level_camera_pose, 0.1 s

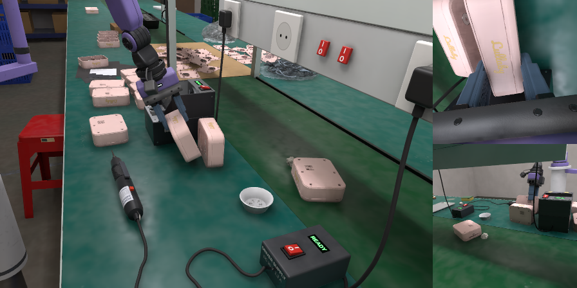R -91 332 738, 36 93 11, -89 37 -27, 42. Camera 441, 2 47 88, 100 -4 0
R477583434536593511411537473042

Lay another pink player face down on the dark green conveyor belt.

R477580434536593511411537473038
